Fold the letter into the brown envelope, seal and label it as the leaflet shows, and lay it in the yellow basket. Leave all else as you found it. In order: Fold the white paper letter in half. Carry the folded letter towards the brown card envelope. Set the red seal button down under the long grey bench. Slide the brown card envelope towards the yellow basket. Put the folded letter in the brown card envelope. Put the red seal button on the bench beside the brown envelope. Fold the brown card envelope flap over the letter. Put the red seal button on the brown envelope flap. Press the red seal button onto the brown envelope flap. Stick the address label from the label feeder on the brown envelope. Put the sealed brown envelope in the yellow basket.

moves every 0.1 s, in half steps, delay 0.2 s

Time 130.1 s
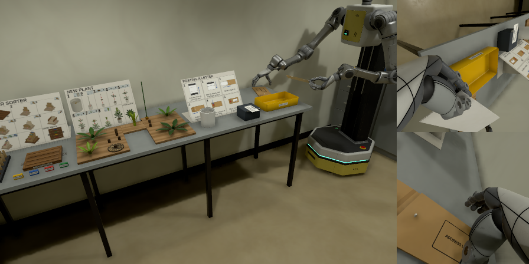C527 R626676785499600506400499493104t508479627i525623628m506624629r489624624e726621830 L696646706418492557534414537000t518455633i525441634m507442634r489430630e833642697

R503530504
R504526503
R502518502
R502510502
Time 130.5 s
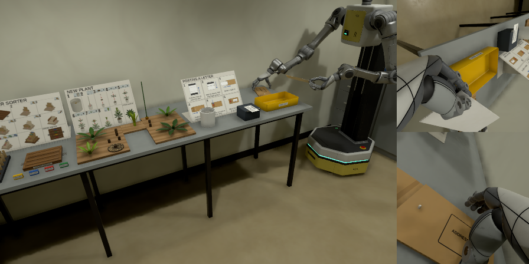C527 R626684785498600506400499492104t508479627i525623628m506624629r489624624e727621829 L696646706418492557534414537000t518455633i525441634m507442634r489430630e833642697

R502504500
hold
R502498502
hold
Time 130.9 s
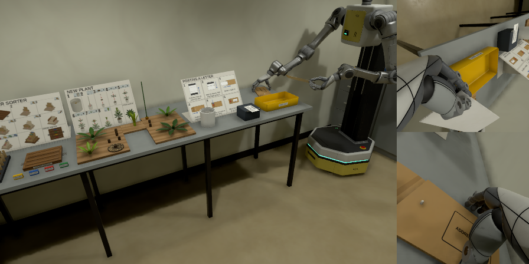C527 R626688785498600506400499492104t508479627i525623628m506624629r489624624e727621828 L696646706418492557534414537000t518455633i525441634m507442634r489430630e833642697

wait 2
Rt500503502i500497502m500496502r500497502
Rt501505503i500496503m500495503r500496503
Ri500496503m500495503r500496503
Rt500501501i500495503m500496503r500496503
Rt500499499i500494503m500495503r500495503
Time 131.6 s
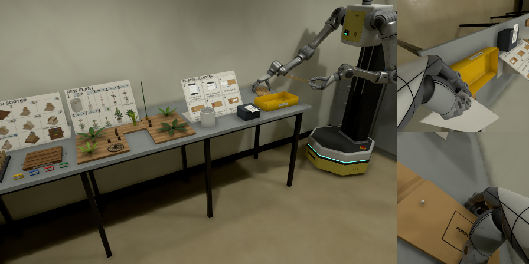C527 R626688785498600506400499492104t508481628i525621630m506621630r489622626e727621828 L696646706418492557534414537000t518455633i525441634m507442634r489430630e833642697

Ri500494503m500494503r500495503
Rt500502501i500495503m500493503r500494502
Rt500504503i500495502m500492502r500494501
Ri500495502r500495501
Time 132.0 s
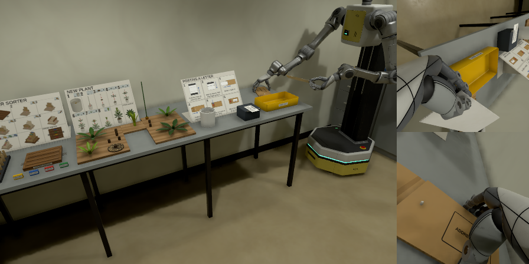C527 R626687785498600506400498492104t508482629i525615633m506619633r489616630e727621828 L696646706418492557534414537000t518455633i525441634m507442634r489430630e833642697

Ri500499500m500492501r500496501
Rt500501500r500494500
Rm500495501
Rr500501500
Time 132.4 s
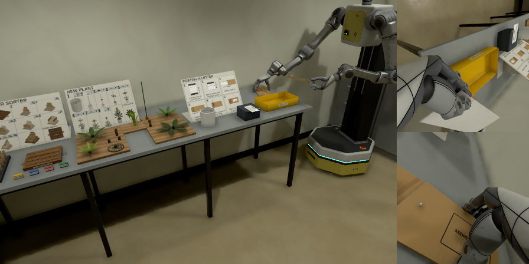C527 R626687785497600506400498492104t508483630i525611635m506614634r489610631e727621828 L696646706418492557534414537000t518455633i525441634m507442634r489430630e833642697

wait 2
Rt500505502i500501500m500501500r500499500
Rt500510503i500499501m500499501r500499500
Rt500514503i500496501m500498500r500498500
Rt500514503i500492502m500496501r500497501
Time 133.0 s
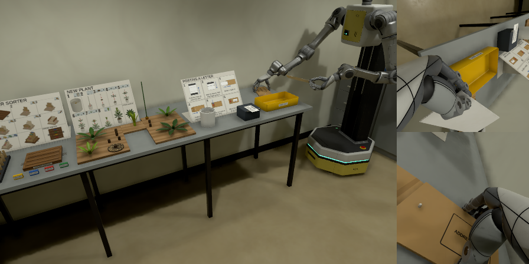C527 R626687785497600506400497492104t508482630i525611635m506613635r489610631e727621828 L696646706418492557534414537000t518455633i525441634m507442634r489430630e833642697

Rt499510502
R502504502498500498500t499509502
Rt499509502i499490503r500496501
R504504503t499509502
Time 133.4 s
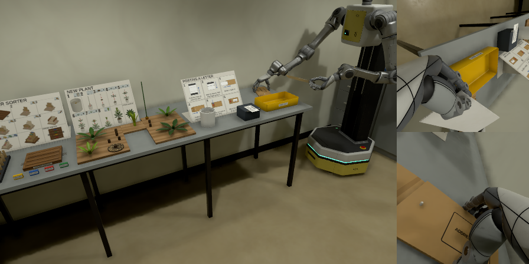C527 R626687785497600506400498492104t508487631i525613635m506614635r489611631e727621828 L696646706418492557534414537000t518455633i525441634m507442634r489430630e833642697

R505504505500496498500t499510502
R509504507500488498500t499510502
R513504512500478498500t498509502
R514504514500470498500t498509501i500491502
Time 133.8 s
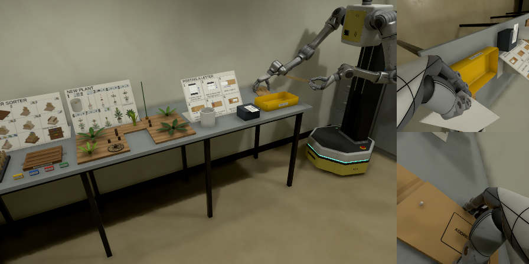C527 R626687785497600505400498491104t508487631i524613635m506613635r489611631e728621829 L696646706418492557534414537000t518455633i525441634m507442634r489430630e833642697

R516504516498466498500t498509502i500490503
R516504514498466498500t498509502
R515502512501466496500t497509501
R515502508501464496500t497510502
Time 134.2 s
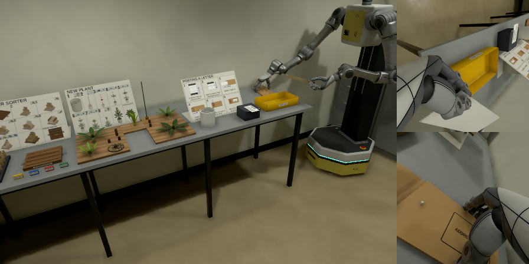C527 R628687788496600505405497470104t508486631i524613635m506613635r488610631e729624836 L696646707418492557534414537000t518455633i525441634m507442634r489430630e833642697

R515504506498464498500t497510501m501497500
R518504504498466498500t497509501i501492502
R516504500501464496500t497509501
R515502496501464496500t496508502
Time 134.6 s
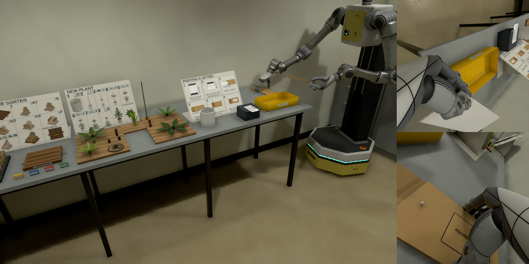C527 R631687789495600504415498447104t508486631i524612635m506612635r488610631e729624845 L696646707418492557534414537000t518455633i525441634m507442634r489430630e833642697

R515502492501464496500t496508502
R515504490500464498500t496509502
R516504488500466498500t497512502m500500501
R514504488501470496500t497512502
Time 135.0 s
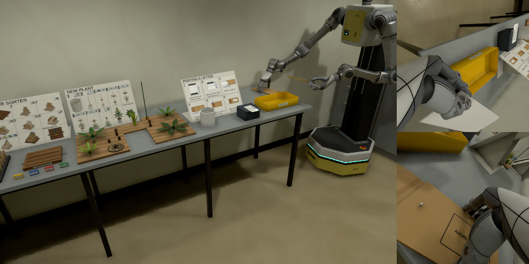C527 R634687788494600503431498428104t508483630i524610636m506611635r489608632e726621850 L696646707418492557534414537000t518455633i525441634m507442634r489430630e833642697

R512504487501474496500t496511502
R510504489500478498500t496510501m500498500
R509504495500486498500t496509501
Rt496510501
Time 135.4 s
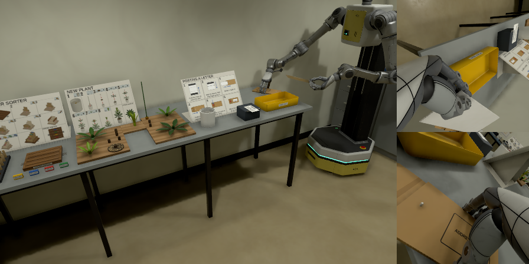C527 R635687785494600502446498416104t508485631i524611635m506612635r489609632e723618852 L696646707418492557534414537000t518455633i525441634m507442634r489430630e833642697

Rt496509501
Rt496509501i501492502
Rt496509501
Rt496509501 L507506507503500496500
Rt496509501 L516518516508498489500
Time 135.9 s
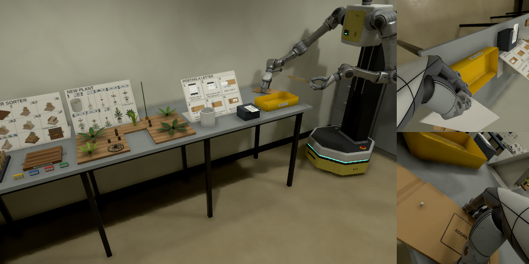C527 R636687784494600501449498414104t508486631i524611635m506612635r489609632e722617852 L696646707418492557534414537000t518455633i525441634m507442634r489430630e833642697

Rt496509501 L527532526513498480500
Rt496509501 L536542535518498474500
Rt496509501 L541548538520496470500
Rt496509501 L543550540522496469500
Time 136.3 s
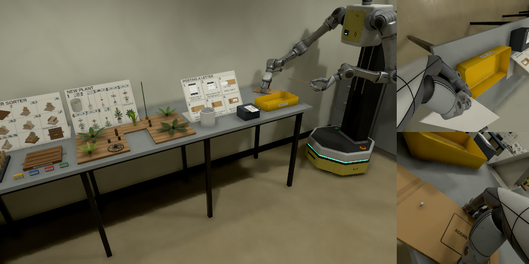C527 R636687784494600501449498414104t508486631i524611635m506612635r489609632e722617852 L699650709417496555527409533000t518455633i525442634m507442634r489430630e835642700

Rt496509501 L539552541520498468500
Rt496509501 L536558545520498468500e506502517
Rt496509501 L524562548518498474500
Rt496509501 L506566549510498483500
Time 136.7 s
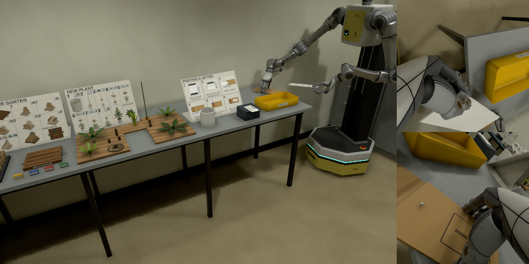C527 R636687784494600501449498414104t508486631i524611635m506612635r489609632e722617852 L707661718415506553505402518000t518455633i525442634m507442634r489430630e839643706

Rt496509501r501498500 L488566547505500493500
Rt495509501 L475560539504500501500
Rt495509501 L472550529
Rt495509501r500497501 L475536519502500502500
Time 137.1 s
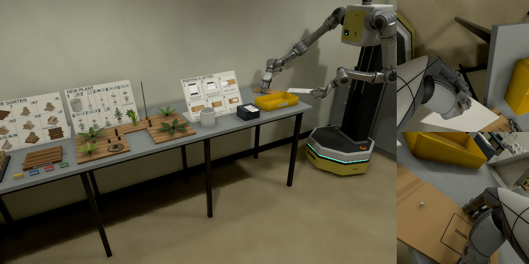C527 R636687784494600501449498414104t508486631i524611635m506612635r489609631e722617852 L708677729416511553492401509000t518455633i525442634m507442634r489430630e837645713

Rt496509501 L484520512
Rt496509501 L495508505
Rt496509501r500498500 L500502502500500500500
Rt496509501
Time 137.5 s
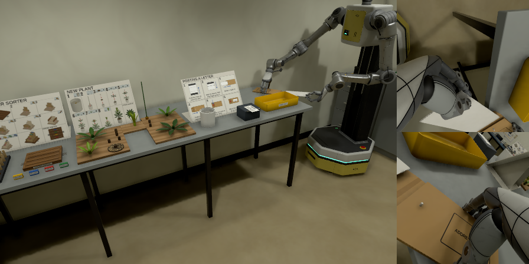C527 R636687784494600501449498414104t508486631i524611635m506612635r489609632e722617852 L703684732416509553494400507000t518455633i525442634m507442634r489430630e832646717

Rt496509501
Rt496509501r500497501 L496500501
Rt496509501 L489506507500500502500
Rt496509501 L482510512
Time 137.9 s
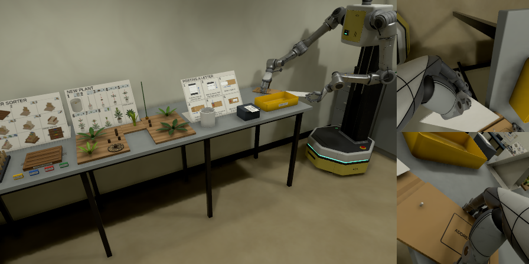C527 R636687784494600501449498414104t508486631i524611635m506612635r489609631e722617852 L703684732416509553494400507000t518455633i525442634m507442634r489430630e832646717

Rt496509501r500498500 L478510515
Rt496509501 L478506515502500500500e474504501
Rt496509501 L480504513
Rt496509501r500497501 L480502512
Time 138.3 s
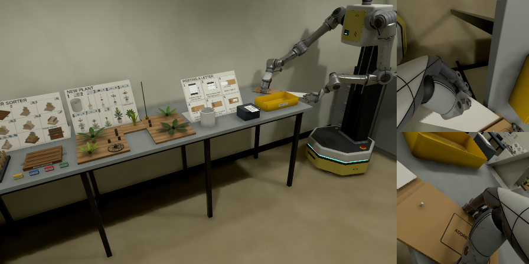C527 R636687784494600501449498414104t508486631i524611635m506612635r489609631e722617852 L699686735416508553495400507000t518455633i525442634m507442634r489430630e828647718

Rt496509501 L480502513
Rt496509501 L480500515500500502500
Rt496509501m501498500r500498500 L480502513
Rt496509501 L487502508
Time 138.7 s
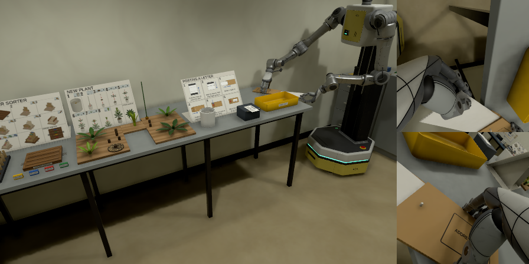C527 R636687784494600501449498414104t508486631i524611635m506612635r489609632e722617852 L695687737416508553495400506000t518455633i525442634m507442634r489430630e824648719

Rt496509501
Rt496509501m500498500r500497501 L500498502502500500500
Rt496509501
Rt496509501
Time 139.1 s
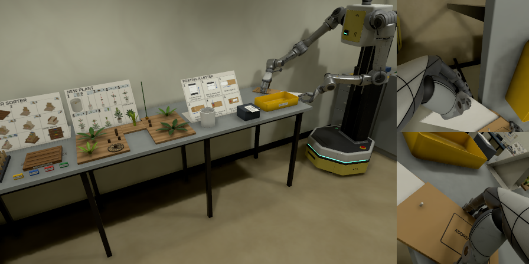C527 R636687784494600501449498414104t508486631i524611635m507612635r489609631e722617852 L692688739416507553496400506000t518455633i525442634m507442634r489430630e821648721

Rt496509502r500498500 L498500502
Rt496509502 L491500507500500502500
Rt496509502 L487500510502500502500
Rt496511502i501492502r500498500 L485500510
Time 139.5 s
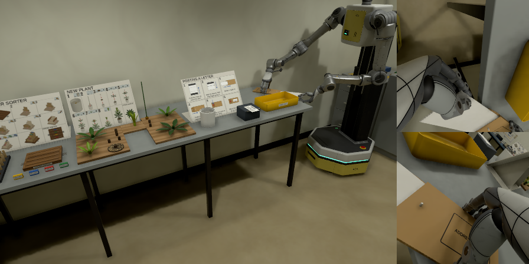C527 R636687784494600501449498414104t508485631i524611635m507611635r489609632e722617852 L691688740416506553496400506000t518455633i525442634m507442634r489430630e821648721

R504504503502498498500t496511502 L485500510
Rt496511501r500497501 L485498510
Rt496510501 L485498510
Rt496510501 L485500510
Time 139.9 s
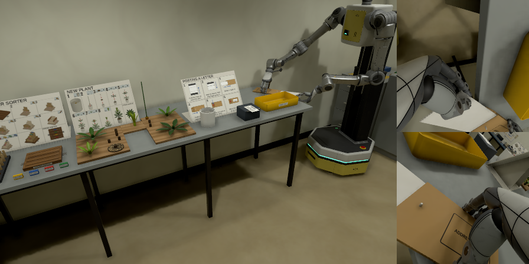C527 R636687784494600501450498414104t508485631i525611635m507611635r489609631e722616852 L688688742416505554497400505000t518455633i525442634m507442634r489430630e817648722

Rt496510501r500498500 L489500509
Rt496510502m499498501
Rt496510502 L500498502
Rt496510502r500497501
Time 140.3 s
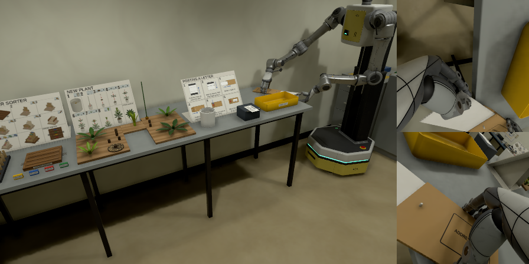C527 R636686784495600501450498414104t508486631i525611635m507611635r489608631e721616851 L684688744416505554497400505000t518455633i525442634m507442634r489430630e814649724

Rt498507502i501496502m500501500r500498500
Rt498507501 Lt501493497i499505498m500504498
Rt498507501i501495501r500499500 L502500498t500499500i500501500m500501500
Rt498507501i500494502r500498501 L504500497t500501500i500499500m500499500r500499500
Rt498506501m500499500r500497501 L507500495
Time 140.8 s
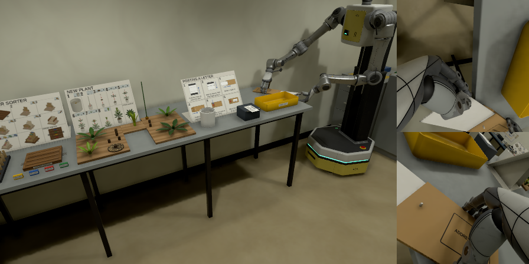C527 R636687784494600501450498414104t508485631i525612635m506612635r489609631e721616852 L684688744416505554497400505000t518456633i525441634m507442634r489430630e814649724

Rt497506501i500492502 L506498497t500500499i500499500m500499500r500498500
Rt497507501r500497501 L506498497t500501500i500499500m500499500r500498500
Rt497507501 L513498494t499505500i500495500m500495500r500495500
Rt497508502i500492503m500498501 L524500485t498512501i500490500m500489500r500491501
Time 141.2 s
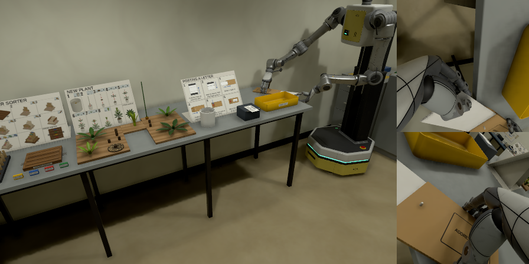C527 R636687784494600501450498413104t508486631i525612635m506612635r489609631e722616852 L685688743416505554497400505002t517458633i526440635m507440634r489428630e815649724

Rt497509502i500491503 L542496475496504503500t498514501i500488501m500487501r500489501e538496471
Rt497509502i500490503m500497501 L563492466487508506500i499491501r499492501e558492459
Rt497510502 L562486472475516509500r499497500
Rt497509502 L538478491462524515500i500498500
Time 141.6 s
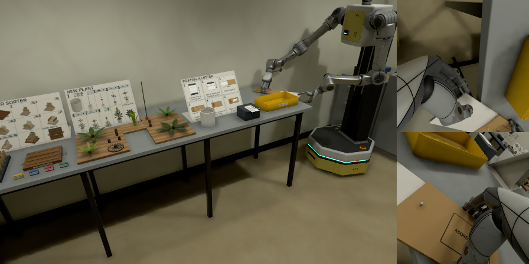C527 R636687784494600501450498413104t508485631i525611635m507612635r489609632e722616852 L692687739417506555498400508025t515470634i526429635m507428635r489418631e820648721

R502504500t497509501 L518472504455528518500i500499500r500502500e514492455
Rt497509501 L513470510453528518500r500502500e508492457
Rt497509501 L515470510451530518500r500503500
Rt497509501 L515470510451530520500t500501500r500503500
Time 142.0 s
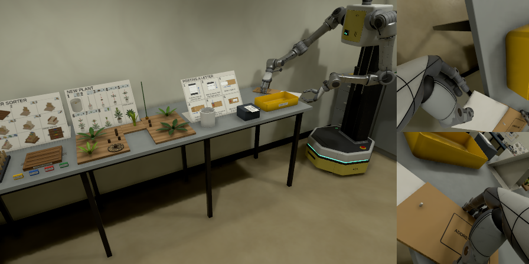C527 R636687784495600502450499414104t508486631i525611635m507612635r489609632e721616851 L700683738426515565512407535030t515473634i525426635m507426635r489417631e829646712

Rt497509501 L515472510453528520500r500503500
Rt497509501 L513472512457528519500r500503500
Rt497509501i500491502 L511474511462524515500r500503500
Rt498506501i500495501m499500500r500499500 L509478509466520514500r500503500e499496476
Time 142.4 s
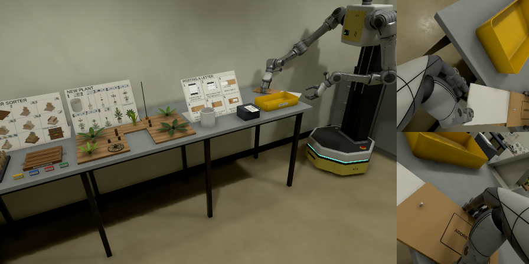C527 R636686784495600502450499414104t508486631i525611635m507612635r489609632e721616851 L704678740438531572533427560031t515473634i525426635m507426635r489421631e831645707

Rt498505501 L507486505477514509500e499496480
Rt498506501 L504492503491508505500
Rt498506501i500494502r500498500 Lr500501500
Rt498506501
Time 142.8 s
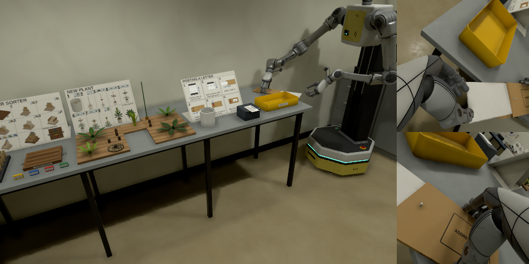C527 R636687784495600502450499413104t508485631i525611635m506612635r489609631e721616851 L706674742445543572547445569031t515474634i525426635m507426635r489424631e831644702

Rt498506501m501500500
Rt498506501r500498501
Rt498506501
Rt498506501 L502500500
Rt498506501r500498500
Rt498506501r500499500 L500500502
Rt498506501
Rt498506501r500498501
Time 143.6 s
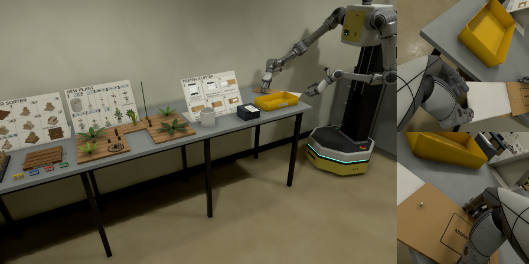C527 R636687784494600501450498414104t508485631i525612635m506612635r489609632e721616851 L706675742445542572547445568031t515474634i525426635m507426635r489425631e831644702

Rt498506501 Li500499500
Rt498506501 Lt502490500i501489501m500494502r500499500
Rt498506501r500499500 Lt506467496i502463497m500474505r499487502
Rt498506501 Lt511441482i503439484m499438496r497457499
Rt498506501 Lt513437473i503435471m498425480r495440489
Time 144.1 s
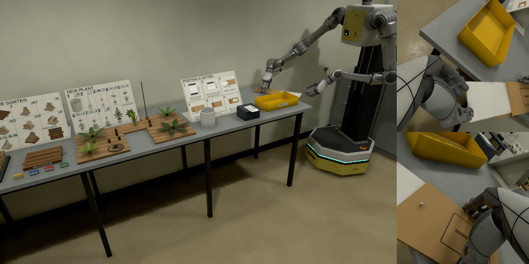C527 R636687784494600501450498414104t508485631i525612635m507612635r489610632e721616851 L705675742445542572547445568032t515469634i525420636m507422636r489424631e831644702

Rt498506501r500498500 Lt511452471i501459476m498440473r493435472
Rt498506501 Lt505478483i500484488m499473483
Rt498506501 Lt502494494i500494494m499489490r498489492
Rt498506501r500498501 Lt500501500i497508508m499505504r500502501
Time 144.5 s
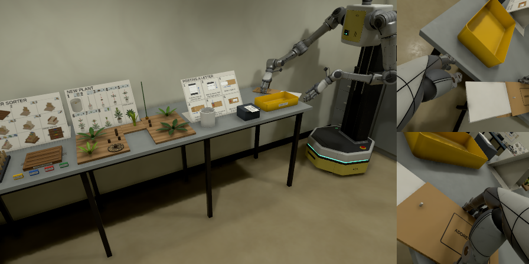C527 R636687784494600501450498414104t508485631i525612635m507612635r489610631e721616851 L705675742445542572547445568039t529402608i528350610m505342618r482354616e831644702

Rt498506501 Lt498512500i490539525m499548521r501523515
Rt498506501 Lt496529494i490576530m500598504r504575513
Rt498506501 Lt494546484i494584517m502602463r507601477
Rt498506501r500499500 Lt495542484i500562501m503564449r507581450
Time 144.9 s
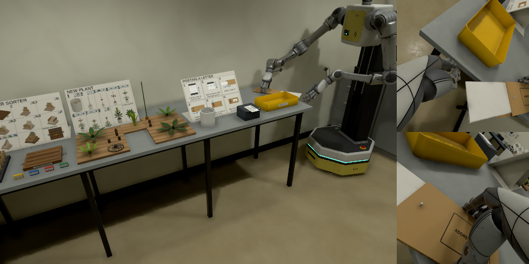C527 R636687784494600501450498414104t508485631i525612635m507612635r489610632e721616851 L705675742445542572547445568018t529404604i521371627m504367632r482362619e831644702

Rt498506501 Lt498522485i502535496m502520465r504534449
Rt498506501 Li501513497m501502491
Rt498506501r500498500 Lt500504498i500504499m500501494r500500491
Rt498506501 L502500500498500502500t500502499i500502499m500500495
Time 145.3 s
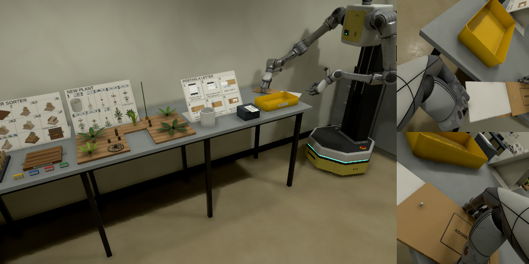C527 R636687784494600501450498414104t508485631i525612635m507613635r489610631e721616851 L705675742445542572547445568000t523449589i519445635m506453586r489457576e831644702

Rt498506501 L502506500487506504500t500502499i500502499
Rt498506501r500498501 L502512500477514507500t500501499m500500498
Rt498506501 L500518502466520512500i500501500
Rt498506501 L500522502460524515500i500500501
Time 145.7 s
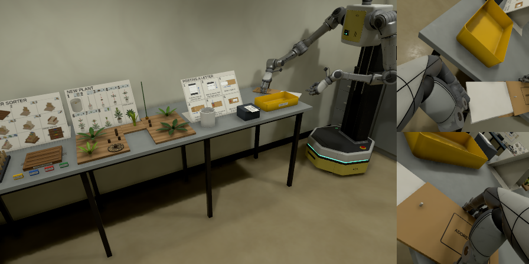C527 R636687784494600501450498414104t508485631i525612635m507613635r489610631e721616851 L706675742445544571549448570000t523451588i519448634m507453581r489457571e831644702

Rt498506501 L501524504455526516500i500501500e490496483
Rt498506501r500499500 L501524504455528516500
Rt498506501 L499524506459526517500
Rt498506501 L493524507464522515500i500499500
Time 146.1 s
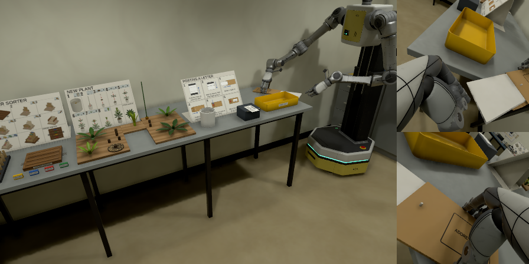C527 R636687784494600501450498414104t508485631i525612635m507613635r489610632e721616851 L706681742453561564567478571000t523452587i519449634m507453580r489457571e830643699

Rt498506501r500498500 L480524515477514509500
Rt498506501 L467520524489508505500
Rt498506501 L462512525
Rt498506502i500494502r500497501 L465502522i500498501
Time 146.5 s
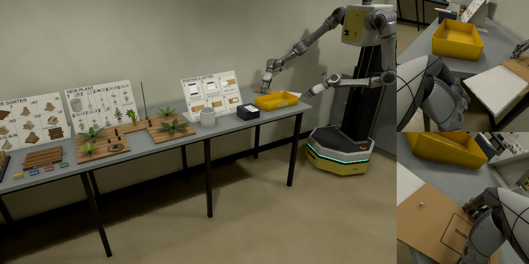C527 R636687784494600502450499414104t508485631i525612635m507613635r489610631e721616851 L703687744456570555578499563000t522452587i519450634m507453580r489457571e827644699

Rt498506502 L465498522e458508513
Rt498506502 L463498523e454508514
Rt499507501r500499500 L456496526e449508519
Rt499508501 L454496528i499499500e449506521
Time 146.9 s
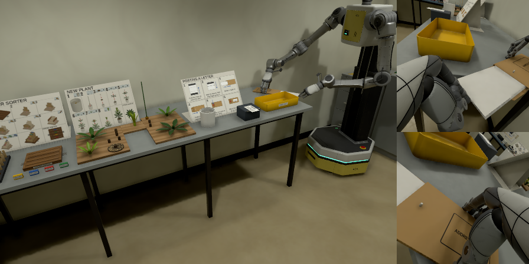C527 R636687784494600501450498413104t508484631i525611635m507612635r489609632e721616851 L695688749456571555578500562000t522452587i519449634m507453580r489457571e819646703

Rt499508501 L454496528e448504523
Rt499506501m500499500 L456494526e451502522
Rt498506502r500498501 L458492525e451500518
Rt498506502 L460494525i500498501e449496507
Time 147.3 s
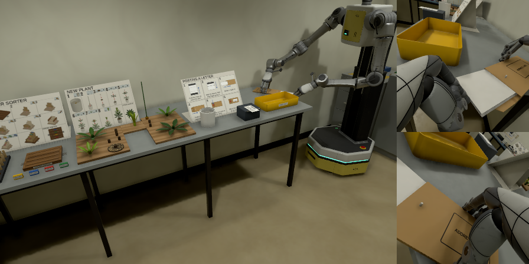C527 R636687784494600501450498413104t508486631i525612635m507613635r489610631e721617852 L684688755456571556578500562000t522452587i519450634m507453580r489457571e808647707

Rt499506502 L460496527e441492502
Rt499507502r500499500 L456498526e442492508
Rt499507502 L456498526e447494521
Rt499507502 L458498527e452496526
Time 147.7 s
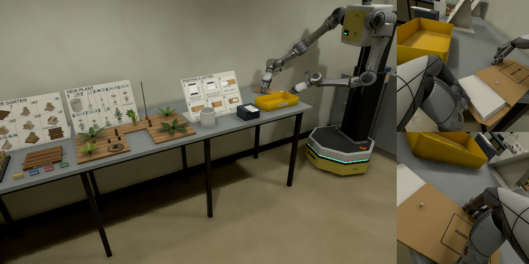C527 R636687784494600501450498413104t508484631i525611635m507612634r489610632e721616851 L675687760456570555578500562000t522452587i519450634m507453580r489457571e798646709

Rt499507502r500498500 L463498523i499498501e458496525
Rt499507502m499499501 L469498518e465494522
Rt499507502 L478498515e471494518
Rt499507501 L482498512e478496515
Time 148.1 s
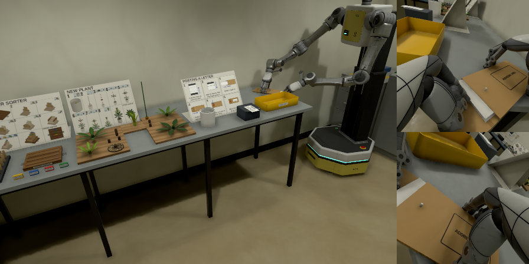C527 R636687784494600501450498413104t508484631i525611635m507612634r489609631e721617852 L666687766456571556578500562000t523452587i519449634m507453580r489457571e788645714

Rt499507501 L491500507e487498508
Rt499507501r500498501
Rt499506501
Rt499506501
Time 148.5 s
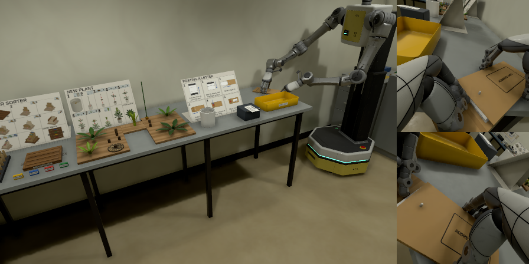C527 R636687784494600501450498413104t508485631i525612635m506612635r489609631e721617852 L663687768456571555578500562000t523452587i519449634m507453580r489457571e784645717

Rt499506501r500499500
Rt499506501e507508481
Rt498506501e517520464
Rt498506501m500499500r500498500e522524455 Li500498501
Rt498506501e521522450
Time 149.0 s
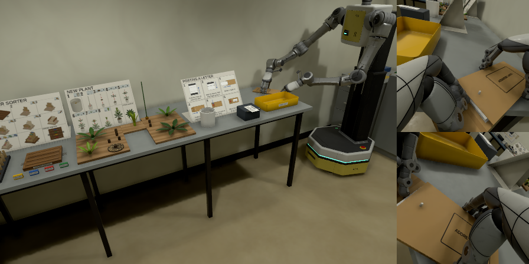C527 R636687784494600501450498413104t508486631i525612635m506613635r489610631e722617851 L663687768456571555578500562000t523452587i519449634m507453580r489457571e784645717

Rt498506501e519518448
Rt498506501r500497501e517514448 Li499498501
Rt498506501
Rt498506501
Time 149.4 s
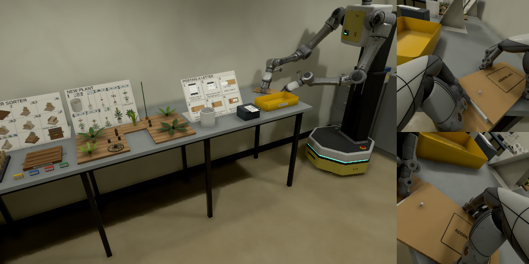C527 R636687784495600501450498413104t508486631i525612635m506613635r489610631e727623842 L663687768456571555578500562000t523452587i519449634m507453580r489457571e784645717

Rt498506501r500498501
Rt498506501 Li499497501
Rt498506501
Rt499505501i500495501r500499500 L502498498
Rt499502500i500498500 L515488490
R504500501t500499500i500501500m500501500r500501500 L533474480e521500460
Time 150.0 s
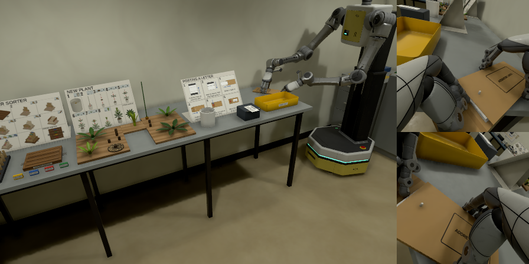C527 R636687784494600502450499413104t508486631i525612635m506613635r489610632e729624839 L663687768456571555578500562000t523452587i519448634m507453580r489457571e784645717

R504498501 L555458463498500502500i500501500e538498439
R504494501t500500499i500502499m500502499 L568448446e554498428
R502482500t500500499i500502499m500502499r500501500 L566450430497500504500i500502499e560494425
R502470500t500497498i500504498m500503498r500503499e490492517 L555456417497500506500i500501500e559488423
